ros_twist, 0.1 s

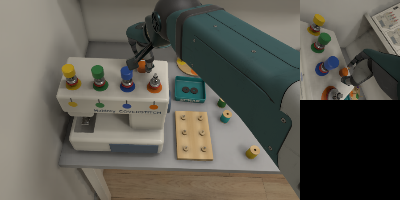R 613 -220 265, 0 -12 -99, 97 -24 3, 23, tips 15 21 125, 15 74 126, 6 43 74. Base. Camera 317 71 687, 38 -43 -82, -71 -71 4

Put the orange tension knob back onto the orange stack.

twist: {linear: {x: 0.003, y: 0.004, z: -0.025}, angular: {x: 0.00, y: 0.00, z: 0.00}}
gripper: {position: 0.023}
thumb: {thumb_x: 0.000, thumb_y: 0.000, thumb_z: 0.000}
index: {index_x: 0.000, index_y: 0.000, index_z: 0.000}
middle: {middle_x: 0.000, middle_y: 0.000, middle_z: 0.000}
cmd_vel: {linear: {x: 0.000, y: 0.000}, angular: {z: 0.00}}
